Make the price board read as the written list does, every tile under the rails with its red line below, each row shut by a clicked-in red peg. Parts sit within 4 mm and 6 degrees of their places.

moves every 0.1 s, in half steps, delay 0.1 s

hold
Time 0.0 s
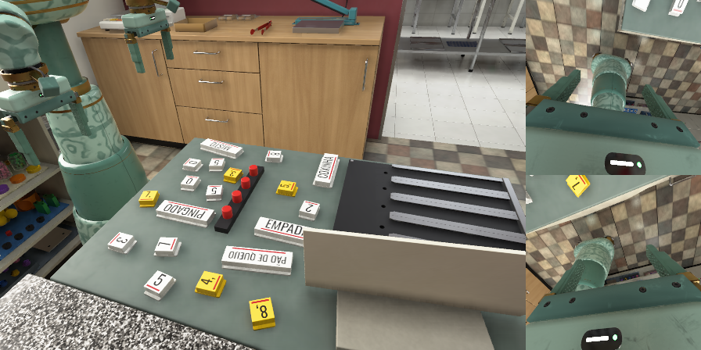C535 R393578390499600500459500409110e330489382 L424562471500600501460500409110e384511531

Le510500507
Le525498515
Le531498519
hold
hold
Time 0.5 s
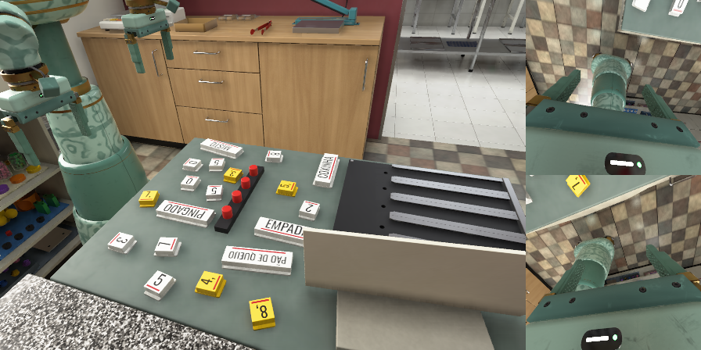C535 R393578390499600500459500409110e330489382 L424562470500600501460501408110e388510533

R498498501 L498498501
hold
hold
hold
B501502499
B504508498
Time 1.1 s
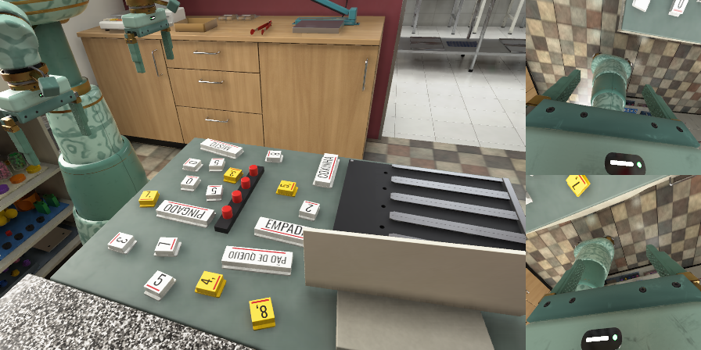C535 R393578390499600500459500409110e330489382 L424562471500600500460500408110e389510533

B508515496
B513522494
B517529492
B520536490
B523542488
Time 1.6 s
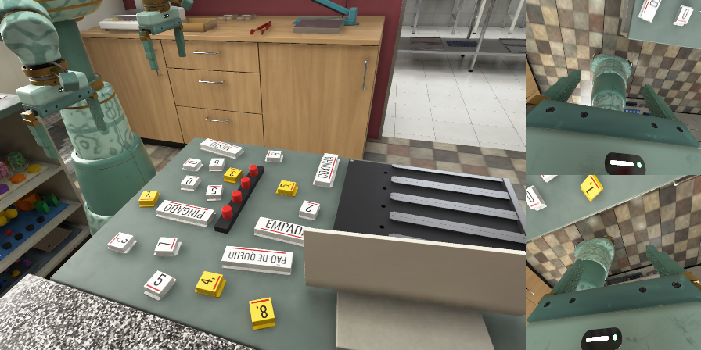C535 R401578396499600500457500410110e337489388 L433562476500600501458500409110e398510539

B526546486
B528550485
B530554485
B532557484
B533559483
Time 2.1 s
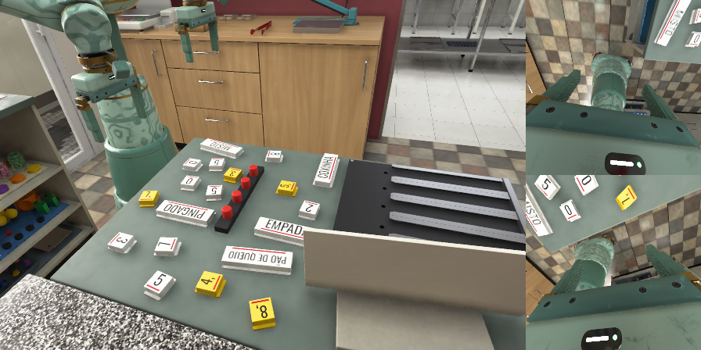C535 R420578410499600500453500412110e354489405 L456562489500600501453500412110e422510552

B533559483
B533559483
B532557484
B531555485
B529552485
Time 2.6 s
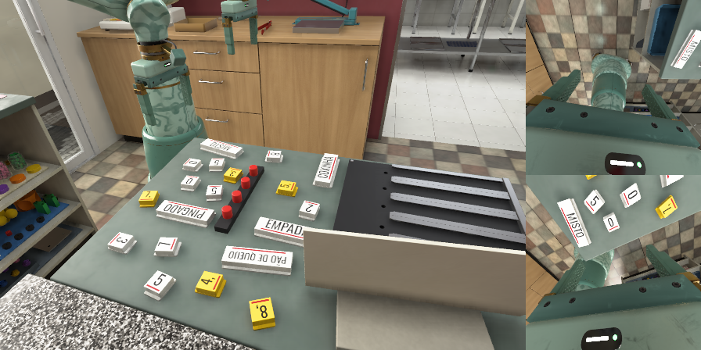C535 R443578426499600500447500415110e377489425 L484562502500600500448500415110e454510568

B527547486
B524542488
B521537490
B517531491
B513525493
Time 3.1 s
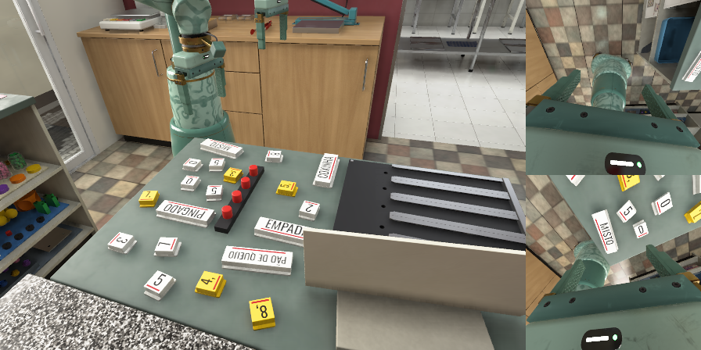C535 R461578437499600500443500417110e396489439 L505562511500600500444500417110e480510578

B509517495
B506509497
hold
B502501500
B504501499
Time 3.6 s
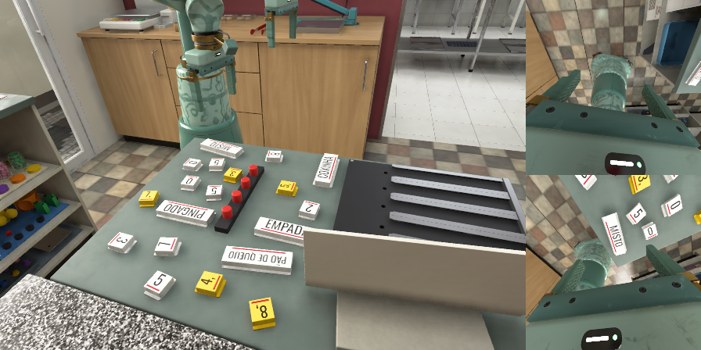C535 R466578440499600500442500418110e402489444 L511562513500600501443500418110e489510581

B507502498
B509502498
B512503497
B515503496
B517504495
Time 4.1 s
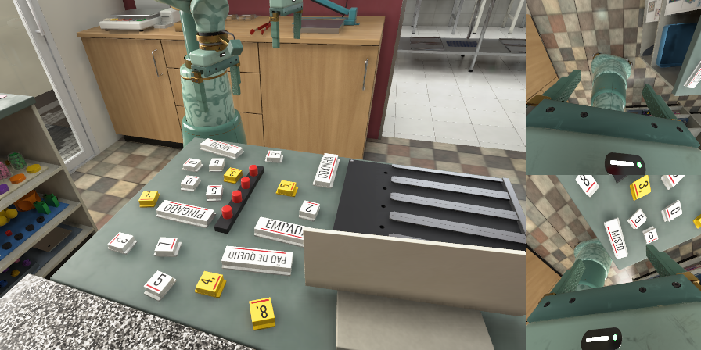C535 R469578438499600500442500419110e406489442 L515562511500600500442500418110e493510580

B519505495
B521505495
B524506494
B526506493
B527506493
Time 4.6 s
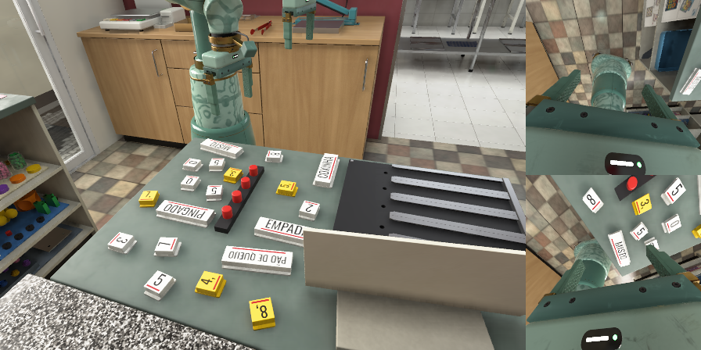C535 R478578433499600500440500420110e413489439 L525562505500600500441500420110e503510575

B528507493
B530508492
B531508492
B532507492
B533507491
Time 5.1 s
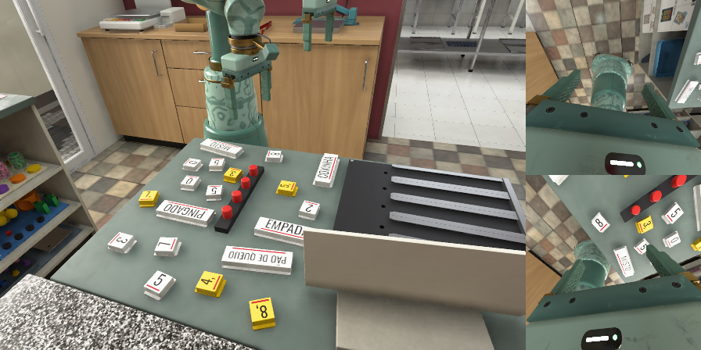C535 R489578426499600500438500422110e425489434 L538562497500600500438500421110e518510567

R499500498 B533508491
B533509491
B534508491
B534508491
B534508491
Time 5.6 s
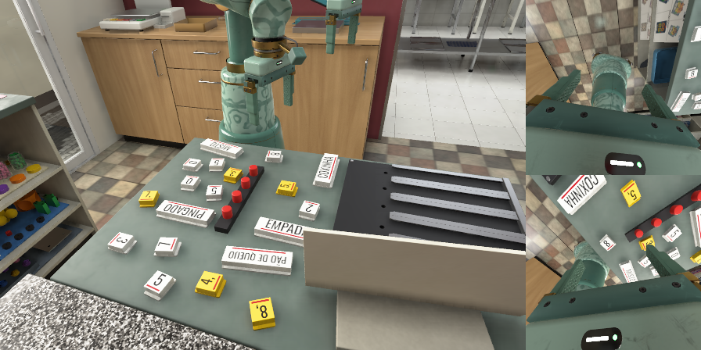C535 R502578417499600500435500424110e438489427 L553562487500600500436500423110e535510557

B534508491
B533508492
B531508492
B530507492
B529507492
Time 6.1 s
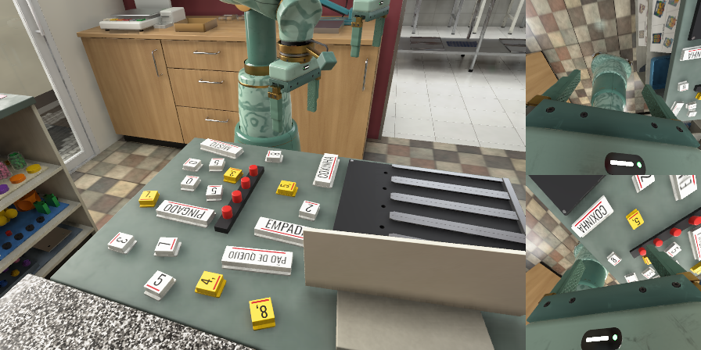C535 R514578408499600501433500426110e450489421 L568562476500600501433500425110e552510548

B528507493
B527507493
B525506494
B523505494
B521505494
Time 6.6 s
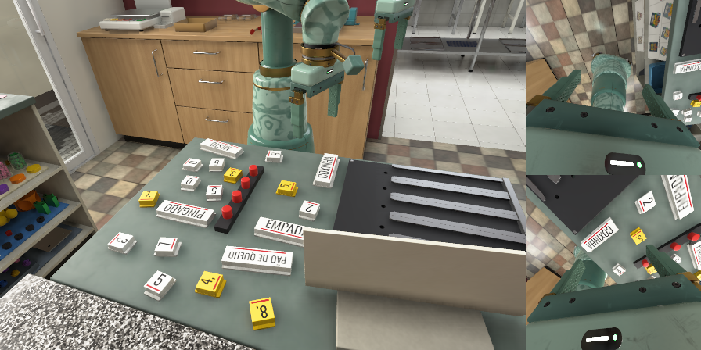C535 R524578401499600501431500427110e461489415 L579562467500600501432500427110e566510539

B518505495
B516504496
B514503497
B512503497
B509502497
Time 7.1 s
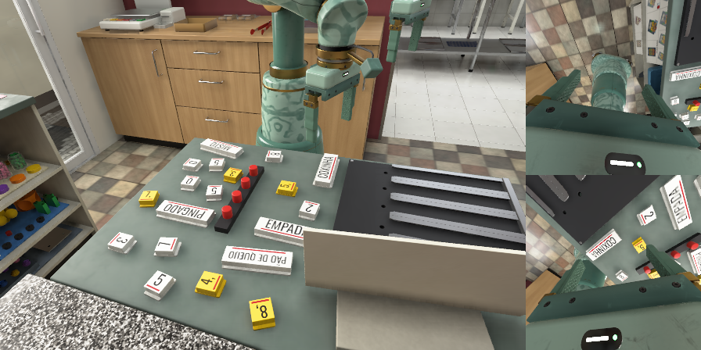C535 R530578396499600501430500429110e467489411 L586562462500600501430500428110e574510533

B506502498
B504501499
hold
hold
R492502506500490500460
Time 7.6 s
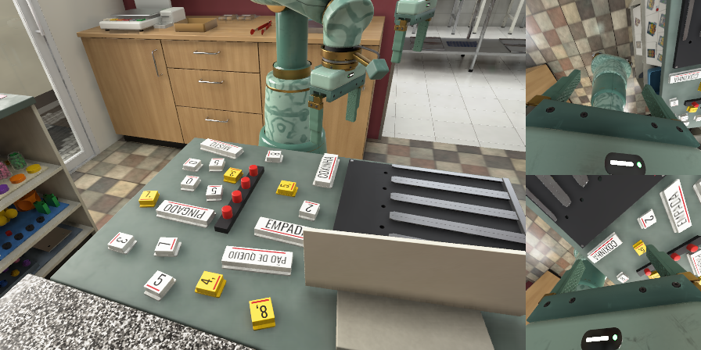C535 R531578395499600501430500429110e469489410 L588562460500600501430500428110e577510531

R482504513500476500460
R468510521500454500460
R454514530500434500480
R444516537500418500500
R440518541500412500500
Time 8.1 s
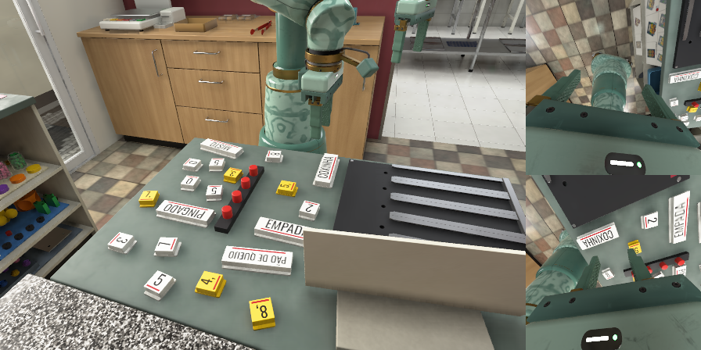C535 R523580400499600500462500408050e464488410 L588562460500600501430500428110e577510531

R436520543500410500500
R436520543500408500500
R436520543500406500500
R438520542500408500500
R438518542500408500500
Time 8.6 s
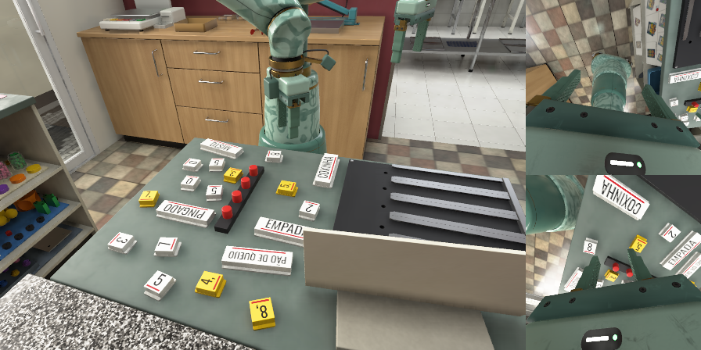C535 R507586411499600500543500410050e453484410 L588562460500600501430500428110e577510531

R436518543500408500500
R436520543500408500500
R436520543500408500500
R439518544499408498500
R438518542500408500500
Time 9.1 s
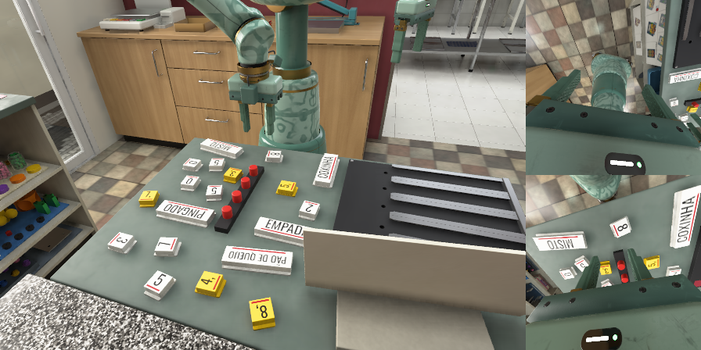C535 R490591422500600500596500473050e446480411 L588562460500600501430500428110e577510531

R436520543500408500500
R435520541498408501500
R438518542498410501500
R438518542500410500500
R444516537500420500500
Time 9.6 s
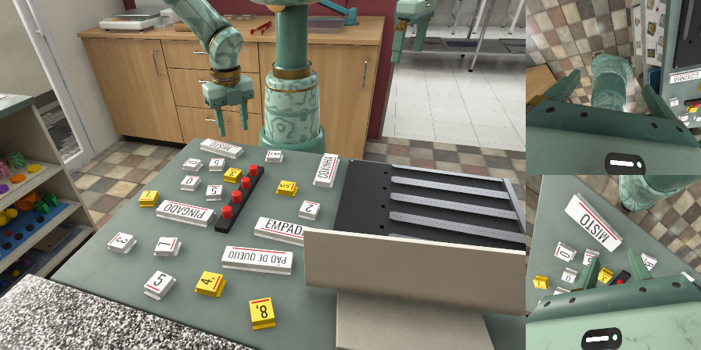C535 R474596433500600500585500553050e442479413 L588562460500600501430500428110e577510531

R453514533500432500500e503504501
R469510523500454500500
R482506513500472500500
R492502506500488500500
hold
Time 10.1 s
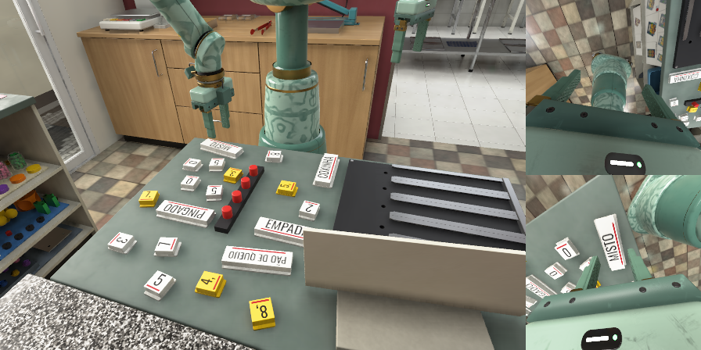C535 R464599440500600500551500586050e442480413 L588562460500600501430500428110e577510531

hold
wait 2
R500498500 L500504500
Re497502497 L500508500e500510500
Re493504494 L501514502e500516500
R500498500e492506493 L501518502e500522500
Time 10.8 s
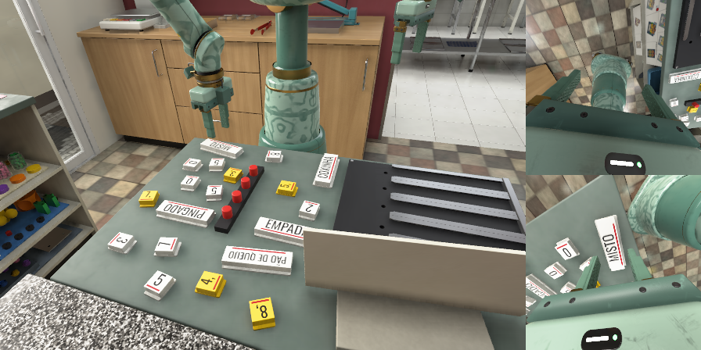C535 R464599440500600500551500586050e442480413 L588563460500600501430500429110e577511531

Re490506493 L500522500e500524500
Re490508492 L500526500e500528500
Re488508492 L500530500e500530500
Re488508492 L500534500e500534500
Re485510492 L500536500e500538500
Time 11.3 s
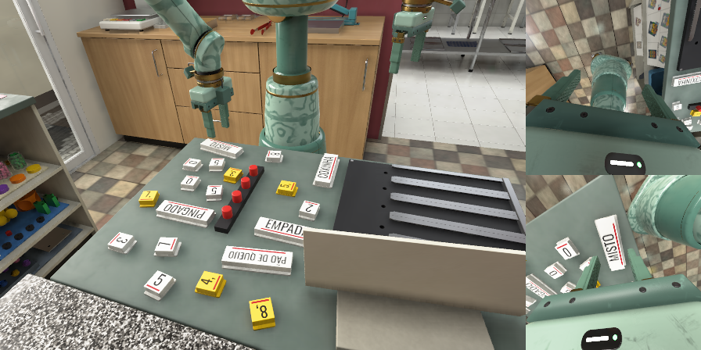C535 R464598439500600500551500586050e439481411 L588570460500600501430500428110e577518531

Re485510492 L500538500e500542500
Re485510492 L500542500e500544500
Re486510493 L500544500e500544500
Re486510493 L501544502e500544500
Re485510496 L499546503e500544500
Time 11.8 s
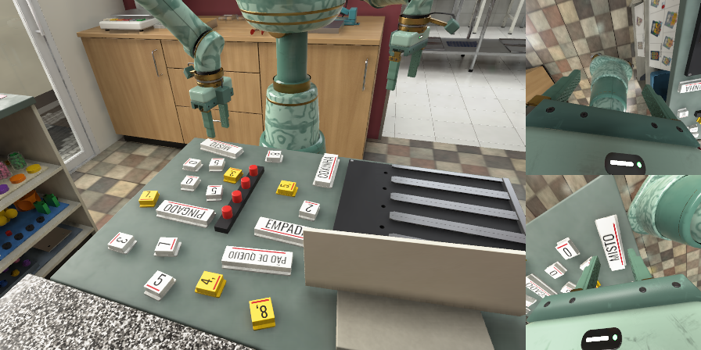C535 R464598439500600500551500586050e435484409 L588581460500600501430500428110e577529531

Re485510496 L499546503e501544502
Re488510497 L500546500e500544500
Re488510497 L500544500e500544500
Re488510497 L500542500e500544500
Re488508499 L500540500e500544500
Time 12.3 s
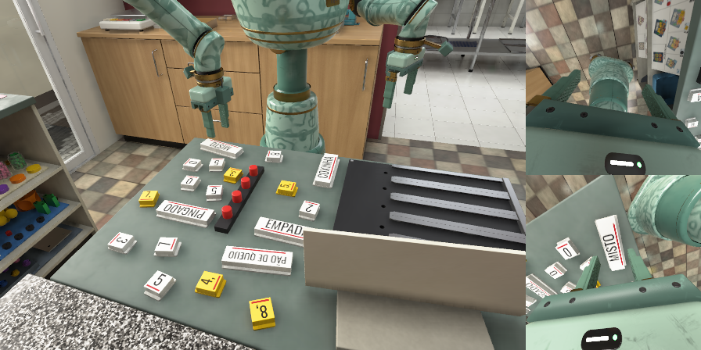C535 R464598440500600500551500586050e432487408 L588593460500600501430500429110e577540531

R498500501e488508499 L501538502e500544500
Re489508501 L500534500e499544498
Re491508500 L500532500e499538498
Re494506501 L500528500e499530498
R500502500e494506501 L500524500e500524500
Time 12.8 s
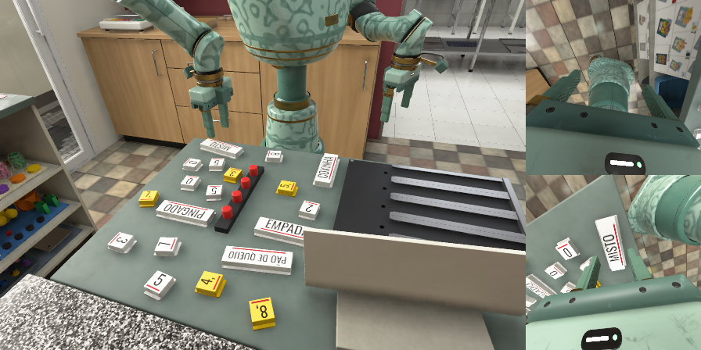C535 R464598440500600500551500586050e429489408 L588603460500600501430500428110e577551531

Re496506502 L500520500e500520500
L500514500e500516500
L500510500e500510500
Le500506500
hold
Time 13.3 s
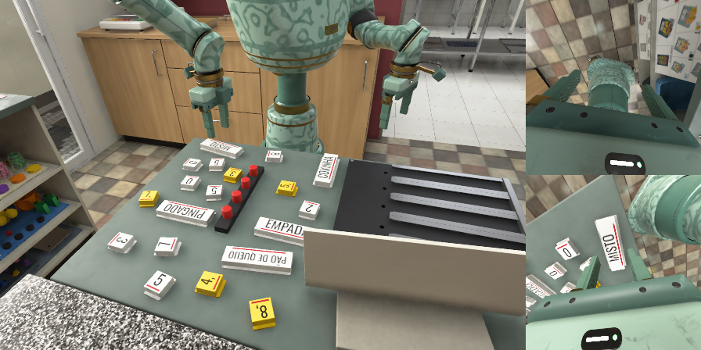C535 R464599440500600500551500586050e428489408 L588607460500600501430500428110e577556531

hold
R500504500
R500518500
R500534500498498501500
R500544500
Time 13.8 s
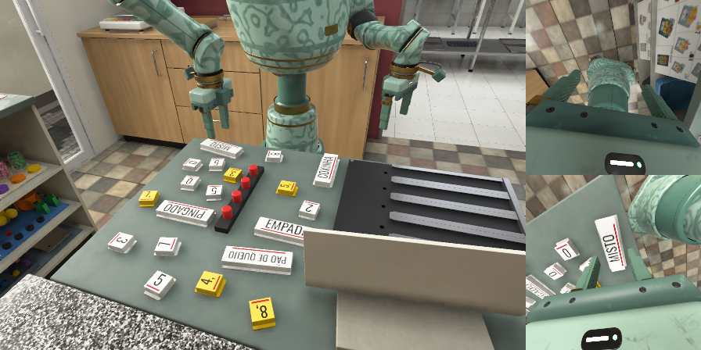C535 R464600439500600500551500586050e428491408 L588607460500600500430500428110e577556531

R499548498
R499538498
R500522500500500500460
R501510502500500500460
R500504500500500500462
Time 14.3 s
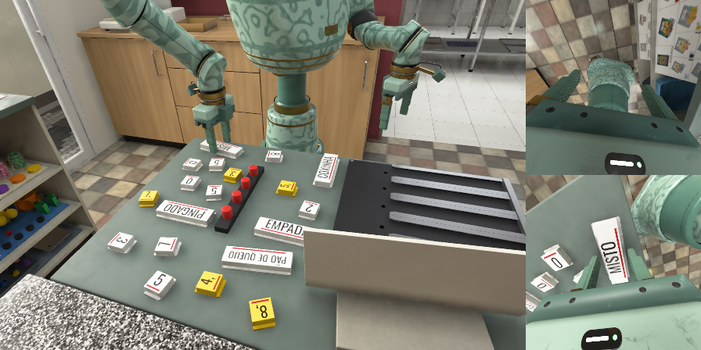C535 R464610439500600500551500586038e431499407 L588607460500600501430500428110e577557531

hold
hold
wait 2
R500484500
R502464499
R514452496
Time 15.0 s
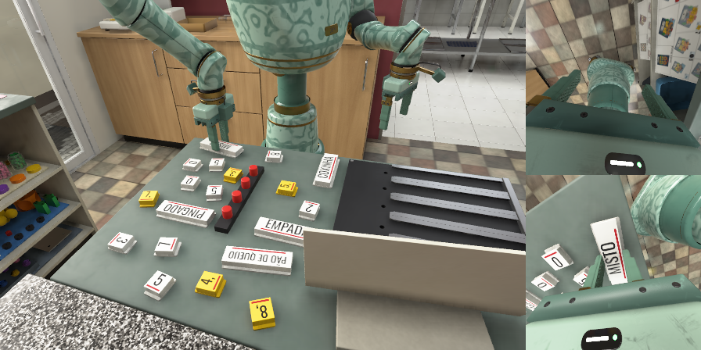C535 R464608439500600500551500586033e431498407 L588608460500600501430500428110e577557531

R531452490500498500500
R556464478500496500500
R582476468500494500500
R603488461500494500500
R612494457500492500500
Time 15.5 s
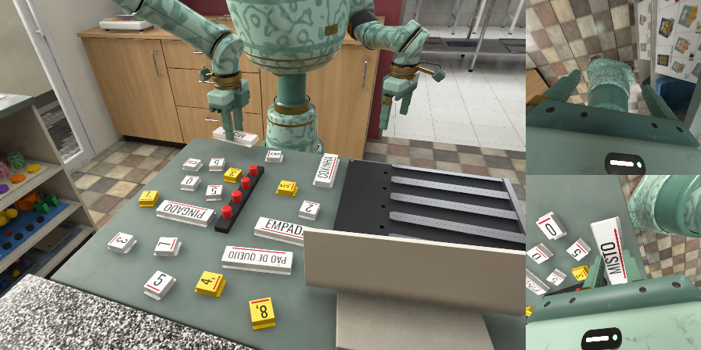C535 R478599434500600500548500588033e431495406 L588607460500600501430500428110e577557531

R616498455500492500500
R619498456500492500500
R617498457498492501500
R617498457497492499500e587540473
R616498455499492498500
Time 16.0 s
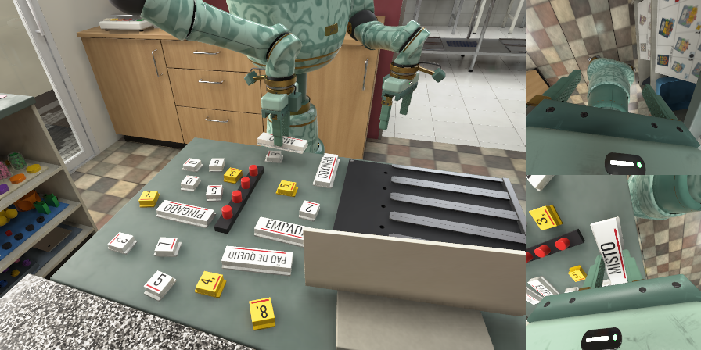C535 R509599422499600500541500591033e447509400 L588607460500600501430500428110e577557531

R616498455499492498500
R616498455500492500500
R614500456500492500500
R601502462499492498500
R585508469497494499500
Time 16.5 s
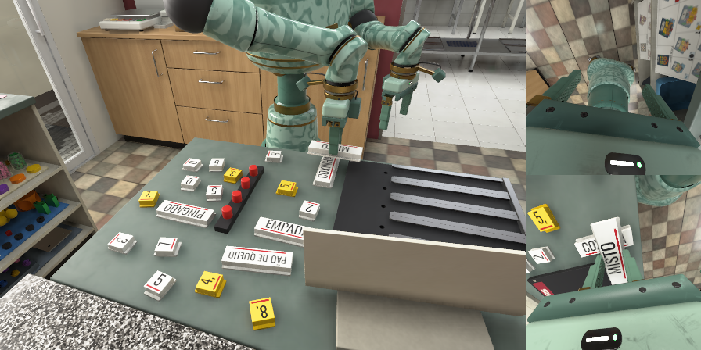C535 R539599410500600500535500594033e471516395 L588608460500600501430500428110e577556531

R559510479
R535510486499498498500
R515508493
hold
hold
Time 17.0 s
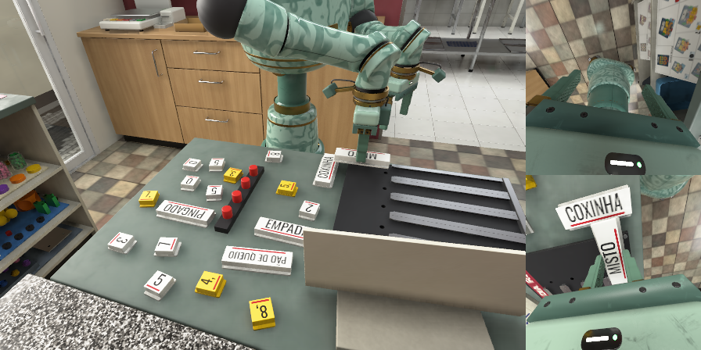C535 R550601406500600500532500595033e484519396 L588608460500600501430500428110e577556531

hold
R501506497502500504500
R504514494503500505500
R505520496503502505500
R504522498
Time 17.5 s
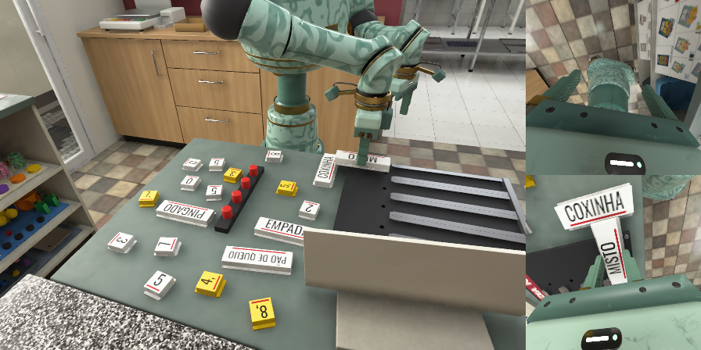C535 R551604405498600501532500595033e485520396 L588608460500600501430500428110e577556531

R501518497499500503500
R499512498
hold
R498504501500500500500
R500504500499500498500
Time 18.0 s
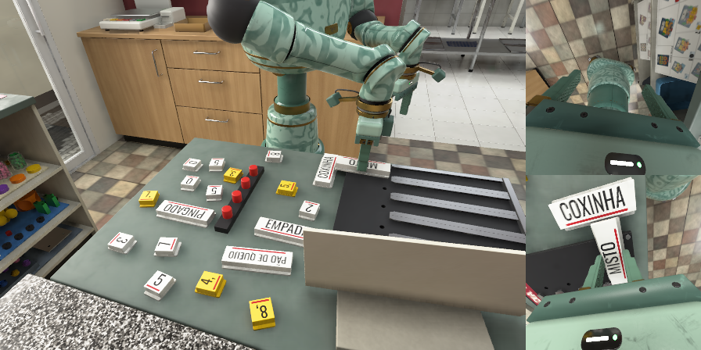C535 R551607405497600501532500595033e487522397 L588607460500600501430500428110e577556531

R502506499497500495500
R510506498
R520504495
R541502488
R557502480
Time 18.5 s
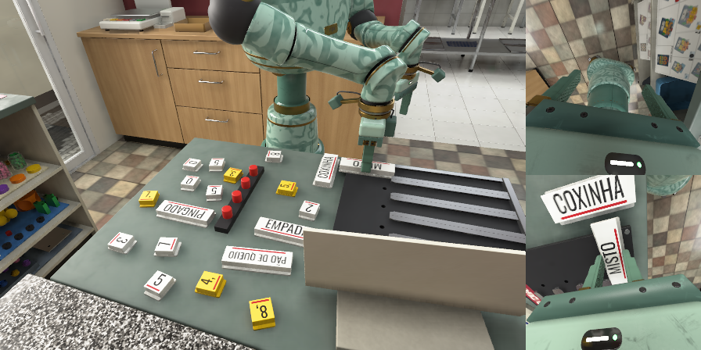C535 R554607404500600500532500595033e488522398 L588607460500600501430500428110e577556531

R571502476
R576502474
R578502473
R574502474
R557502480
